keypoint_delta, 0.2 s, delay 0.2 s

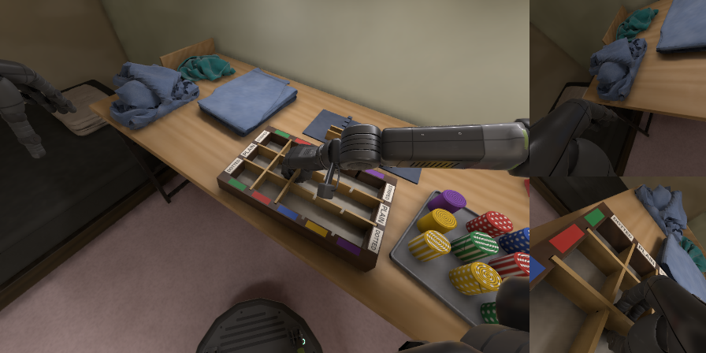R 100 445 340, 5 99 15, -85 -4 52, 4, tips 14 39 122, 23 55 123, 1 59 125, -10 43 56, -22 42 51. L -361 230 279, 0 100 0, 19 0 -98, 96, tips 15 12 123, 21 -106 124, 4 -106 125, -13 -107 122, -28 -104 102. Base. Head -11 43. Camera 467, 3 79 61, 100 -3 0

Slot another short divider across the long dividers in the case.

R505462508507502482490503493t501495503i502506503m505500500r500498510l501497509 L500501504500501499500501499 B500500500
